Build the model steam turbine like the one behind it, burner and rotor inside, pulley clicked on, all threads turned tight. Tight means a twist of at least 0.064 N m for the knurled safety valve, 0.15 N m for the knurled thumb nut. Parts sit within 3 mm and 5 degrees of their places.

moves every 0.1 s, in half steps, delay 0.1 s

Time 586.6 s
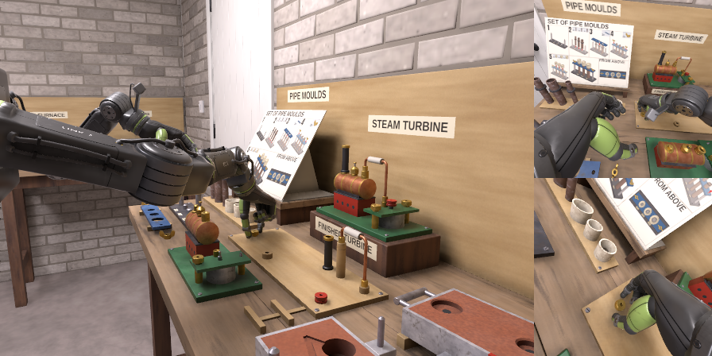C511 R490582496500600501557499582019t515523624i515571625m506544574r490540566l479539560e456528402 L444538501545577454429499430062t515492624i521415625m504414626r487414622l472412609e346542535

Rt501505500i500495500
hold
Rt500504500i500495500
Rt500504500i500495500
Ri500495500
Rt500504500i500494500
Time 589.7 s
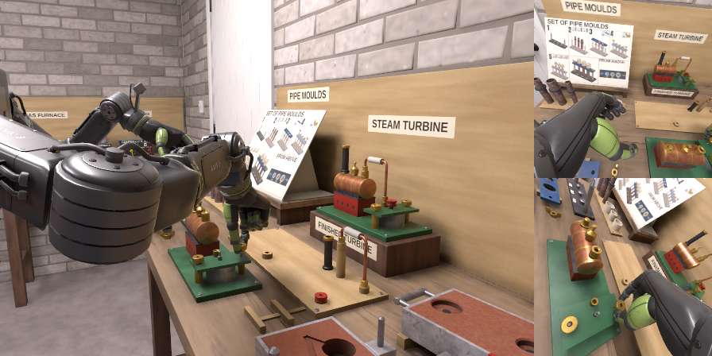C511 R486569436500600502534499594008t515530624i515562626m507545563r490543556l478542551e461525338 L445538501545577454429499430062t515492624i521415625m504414626r487414622l472412609e346542535

hold
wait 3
R498500502
R498502502
R498504500
R498506498
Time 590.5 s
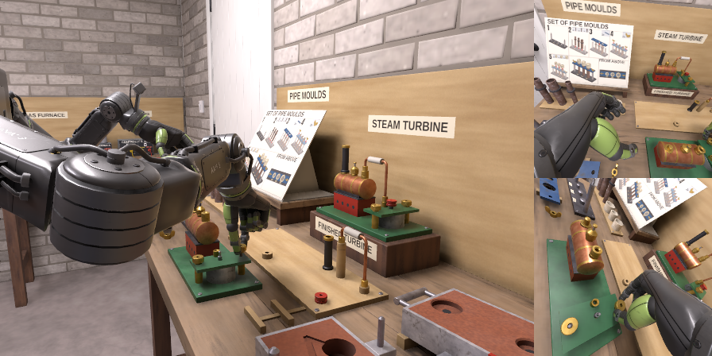C511 R486570436500600502534499594008t515530624i515562626m507545563r490543556l478542551e461526339 L444538501545577454429500430062t515492624i521415625m504414626r487414622l472412609e346542535

R498506498
R498504500
R498500500
R498498500
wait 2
R498498498
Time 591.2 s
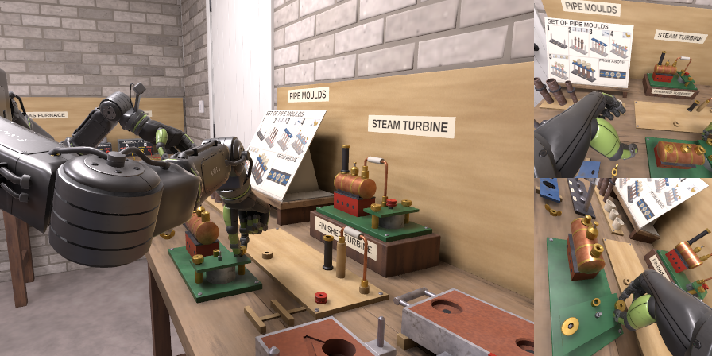C511 R486571436500600502534499594008t515530624i515562626m507545563r490543556l478542551e461526339 L444538501545577454429500430062t515492624i521415625m504414626r487414622l472412609e346542535

hold
hold
Ri501493498m500500499
R498496498t501504499i501496499
R498496496500500498500t500499500i500501500m500500501
Rt500497500i500502500m500500501
R498496498t500496500i499504500
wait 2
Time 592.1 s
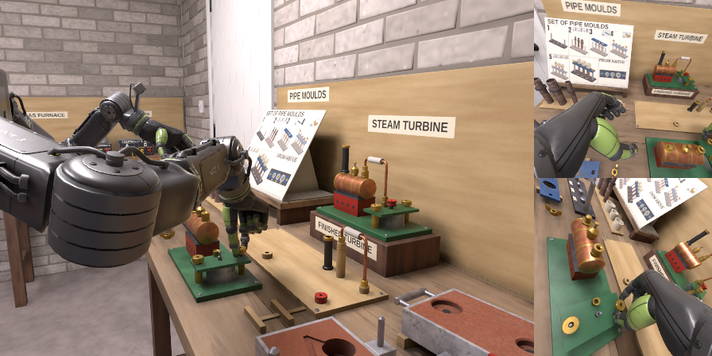C511 R486570436501600502534498594014t515526625i515566626m507545564r490543556l478542551e461526338 L444538501545577454429500430062t515492624i521415625m504414626r487414622l472412609e346542535

Rt500501500m500500502r500500503l501498502
Rt500501500m500497505r500499504l500499503
Rt500506500i501493500m499498510r500498509l501497508
hold
Rt500505500i501492500
Rt500502499i501495498
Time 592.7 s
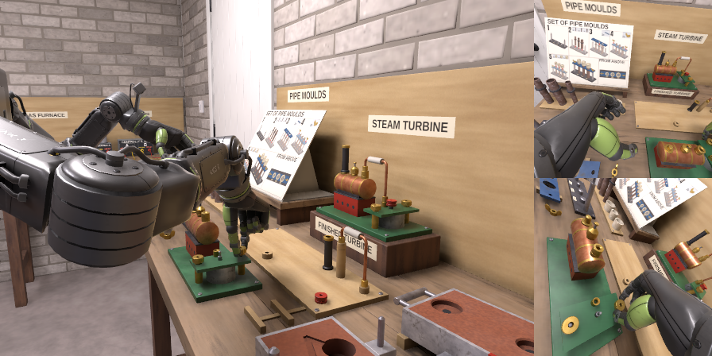C511 R486570436501600502534498594008t515530625i515563626m506543573r490541564l479539558e461526338 L444538501545577454429500430062t515492624i521415625m504414626r487414622l472412609e346542535

Rt500506498i501491497m500500499r500500499l500501499
Rt501510497i502489496m500500497r500500497l501500497
Rl501500497
Rm500500497r500500497l501500497
Rt500509498i501490497m500500497r500500497l500500497
Rm500500497
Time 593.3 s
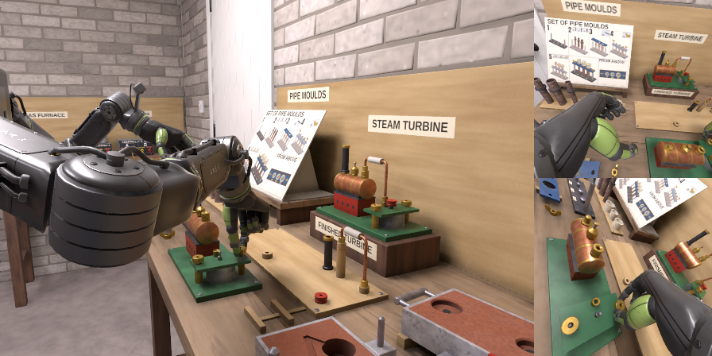C511 R486570436501600502534498594007t515531624i516562626m506543571r490541562l480539556e461526338 L444538501545577454429500430062t515492624i521415625m504414626r487414622l472412609e346542535

Rm500500497r500500497l500500498
hold
Rm500500497r500501497l500501498
hold
Rm500500497l500501499
Rm500501497r499501499l500501499
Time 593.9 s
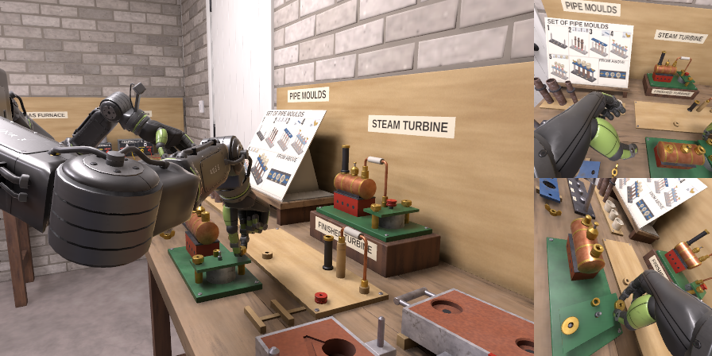C511 R486570436501600502534498594007t515531624i515562626m506544565r491541557l479540552e461526338 L444538501545577454429499430062t515492624i521415625m504414626r487414622l472412609e346542535

hold
hold
Rr500501499l500501499
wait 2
Rt501504499i501496499m500500501r500499501l500499501
Rt500496500i500504500m500500502r500499502l500499502
Rt498495500i501504500m500500503r500499503l501499503
Rt494497500i506502500m500500503r500500503
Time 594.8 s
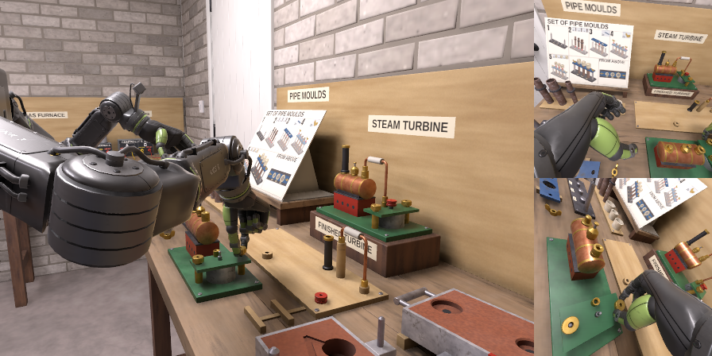C511 R486570436501600502534498594012t515528624i516565626m506545565r490542558l478540552e461526338 L444538501545577454429500430062t515492624i521415625m504414626r487414622l472412609e346542535

Rt489502500i511498500l501500502
Rt487506500i513495500m500500502r500500502
Rt491507500i508494500l500500501
Rt498508500i501493499m500500502
Rt505510499i496490498r500500501l500500501
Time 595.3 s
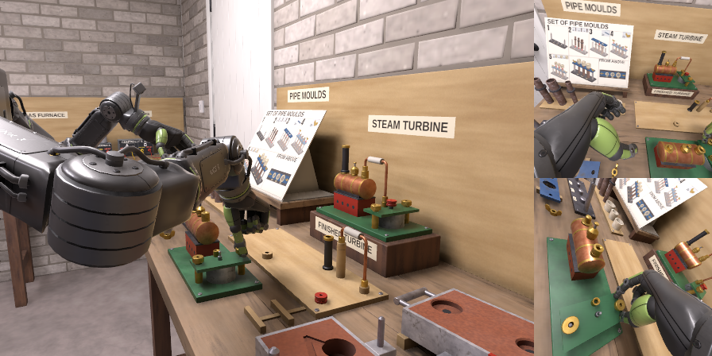C511 R486570436501600502534498594005t501533625i530560626m506545568r490542561l479540555e461526338 L444538501545577454429500430062t515492624i521415625m504414626r487414622l472412609e346542535

Rt508510499i494489497
Rt509506499i496493498
Ri496494498
Rt509505499i496494498r500499501
Rt509505498i495494497m500500501l501499501
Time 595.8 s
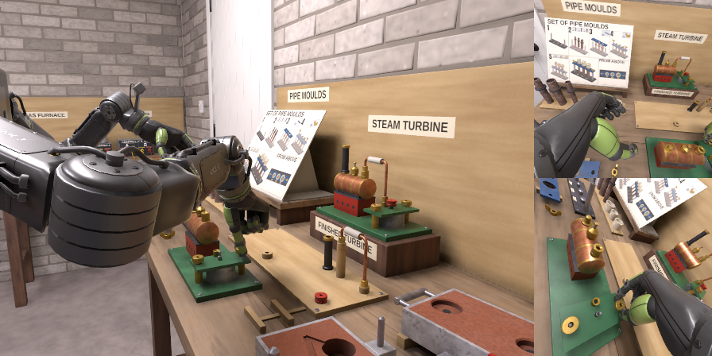C511 R486570436501600502534498594000t504535625i526557626m506545569r490542562l478540555e461526338 L444538501545577454429500430062t515492624i521415625m504414626r487414622l472412609e346542535

Rt510506498i494494497
Rt510507498i494493497
Rt510508498i495492497
Rt509509497i497491497
Rt508510497
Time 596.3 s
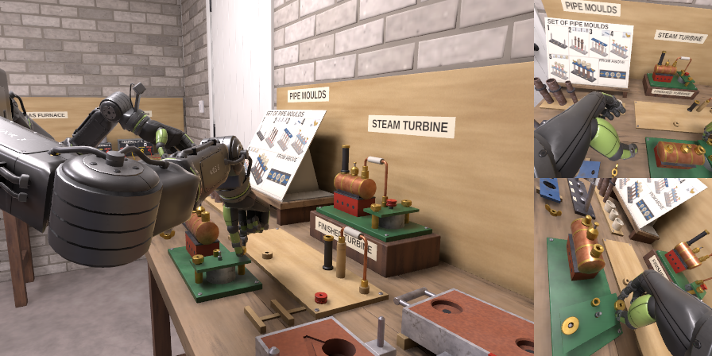C511 R486570436501600502534498594007t513531625i516561626m506545570r490541563l479539556e461526338 L444538501545577454429500430062t515492624i521415625m504414626r487414622l472412609e346542535

Rt504499500i499501500
Rt502496500i499504500
Rt501495500i499505500
Rt496497500i502503500
Rt490500500i509500500
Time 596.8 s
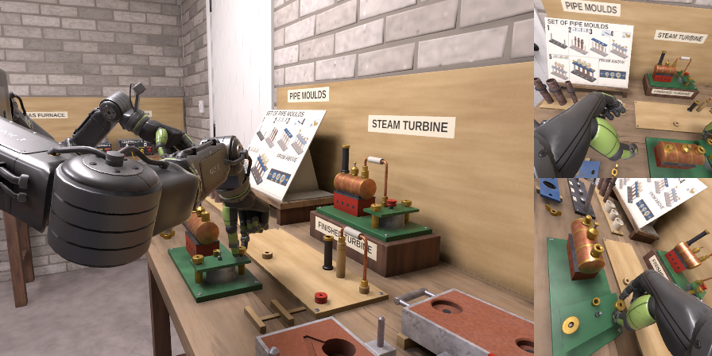C511 R486570436501600502534498594014t516527625i516566626m506545570r490541563l479539556e461526338 L444538501545577454429500430062t515492624i521415625m504414626r487414622l472412609e346542535

Rt486505500i513496500
Rt487507500i512493500
Rt495508499i505493499
Rt503510499i498491498
Rt508511499i494490498
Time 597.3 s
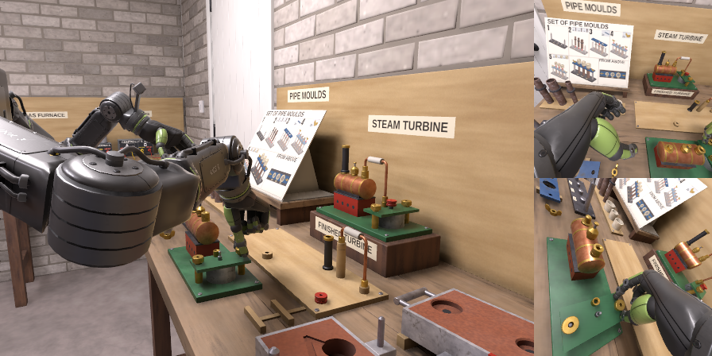C511 R486570436501600502534498594002t501534625i529559626m506545570r490541563l479539556e461526338 L444538501545577454429500430062t515492624i521415625m504414626r487414622l472412609e346542535

Rt509506500
hold
Rt509505499i497494497
Rt509506498i496494497
Rt510506498i495494497
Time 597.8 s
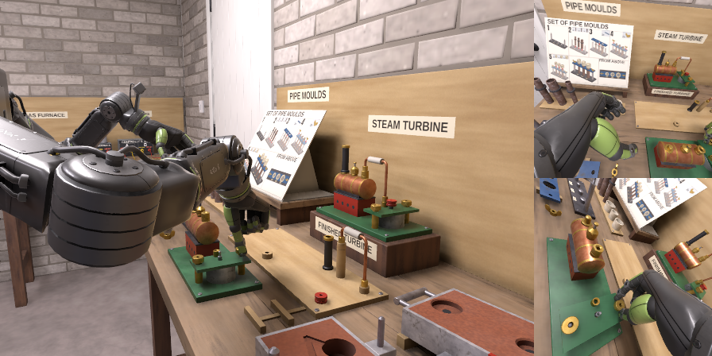C511 R486570436501600502534498594001t505535625i526558626m506545570r490541563l479539556e461526338 L444538501545577454429500430062t515492624i521415625m504414626r487414622l472412609e346542535

Rt510507498i494494497
Rt510508497i494493497
Rt510509497i495492497
hold
Rt505499500i498500500
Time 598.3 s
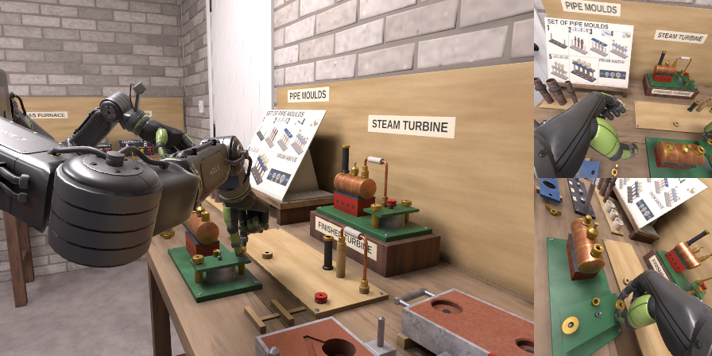C511 R486570436501600502534498594007t513531625i517562626m506545570r490541563l479539556e461526338 L444538501545577454429500430062t515492624i521415625m504414626r487414622l472412609e346542535

Rt503497500i499503500
Rt502495500i499505500
Rt498496500i500503500
Rt492499500i506501500
Rt487503500i512497500
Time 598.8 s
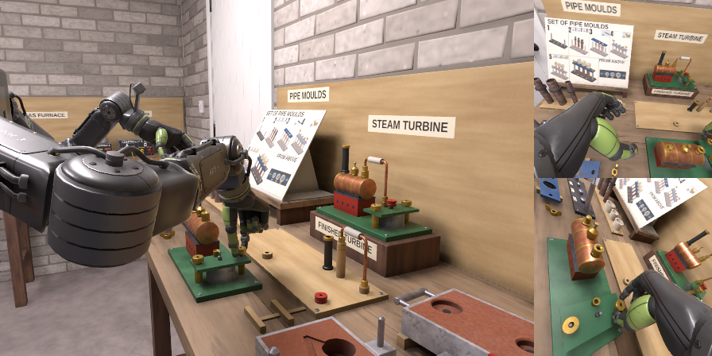C511 R486570436501600502534498594014t514526625i517566626m506545570r490541563l479539556e461526338 L444538501545577454429500430062t515492624i521415625m504414626r487414622l472412609e346542535

Rt486507500i513494500
Rt491508500i508493500
Rt500509499i501492499
Rt507510499i496490498
Rt508510498i494490497
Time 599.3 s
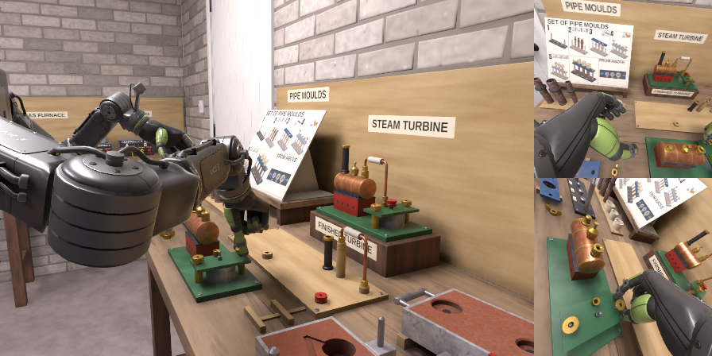C511 R486570436501600502534498594000t503536625i528556626m506545570r490541563l479539556e461526338 L444538501545577454429500430062t515492624i521415625m504414626r487414622l472412609e346542535

Rt508505500i495494498
Rt509505500
Rt510505499i496494497
Rt510506498i496494497
Rt510506498i495494497
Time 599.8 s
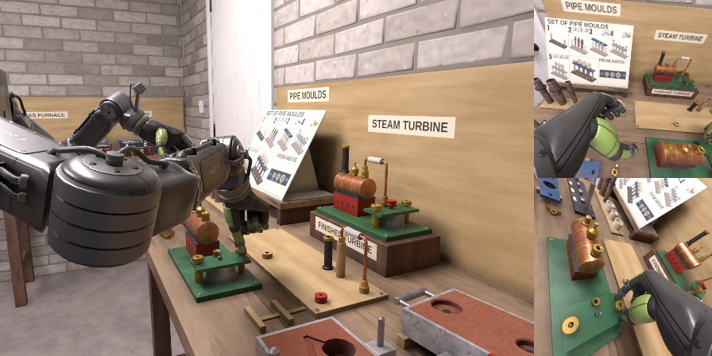C511 R486570436501600502534498594003t506534625i524559626m506545570r490541563l479539556e461526338 L444538501545577454429500430062t515492624i521415625m504414626r487414622l472412609e346542535

Rt510507497i494493497
Rt510508497i495492497
Rt509509497i497491497
hold
Rt503498500i498502500
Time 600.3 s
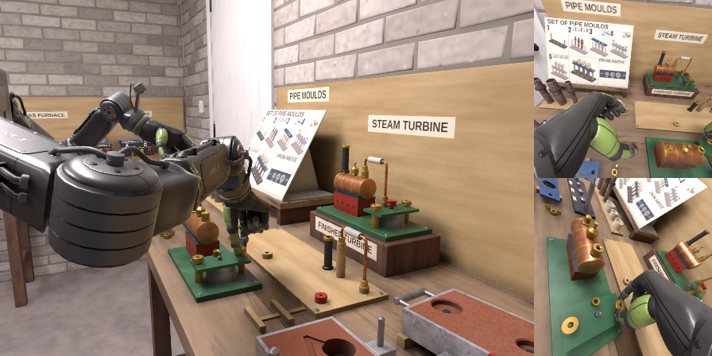C511 R486570436501600502534498594007t515531625i516562626m506545570r490541563l479539556e461526338 L445538501545577454429499430062t515492624i521415625m504414626r487414622l472412609e346542535

Rt502495500i498505500
Rt501495500
Rt495497500i504503500
Rt488501500i510499500
Rt485506500i513495500
